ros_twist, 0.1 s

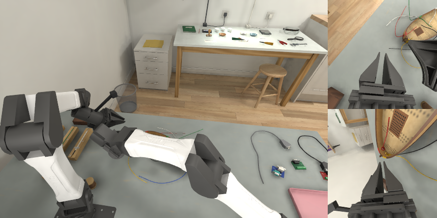R 361 178 83, 80 10 -58, -58 -10 -81, 8. L 412 266 105, 33 -56 -76, -90 -44 -7, 14. Camera -78 11 651, 73 10 -68, 14 -99 0

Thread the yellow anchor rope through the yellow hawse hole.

right_twist: {linear: {x: 0.000, y: -0.004, z: 0.030}, angular: {x: 0.00, y: 0.00, z: 0.00}}
right_gripper: {position: 0.008}
left_twist: {linear: {x: 0.000, y: 0.000, z: 0.000}, angular: {x: 0.00, y: 0.00, z: 0.00}}
left_gripper: {position: 0.014}
